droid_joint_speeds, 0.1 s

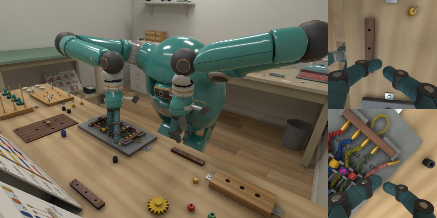R joints 124 43 -80 107 95 -81 46, 450 21 60, 7 7 -99, 71 70 10, 48, tips 0 -9 146, 12 104 128, -12 8 147. L joints 151 90 -115 131 -68 77 62, 381 243 93, -7 0 -100, 100 0 -7, 48, tips 0 9 145, 12 -9 146, -12 -103 128. Torso joints 354. Base. Camera 851 517 434, -73 -54 -42, -60 80 4

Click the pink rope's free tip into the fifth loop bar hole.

[0.01, -0.07, -0.03, -0.04, -0.04, 0.00, 0.37, 0.62, 0.000, 0.000, 0.000, 0.000, 0.000, 0.000, 0.000, 0.000, 0.000, 0.00, 0.01, 0.00, 0.00, 0.00, 0.00, -0.01, 0.62, 0.000, 0.000, 0.000, 0.000, 0.000, 0.000, 0.000, 0.000, 0.000, 0.000, 0.000, 0.000, 0.00]
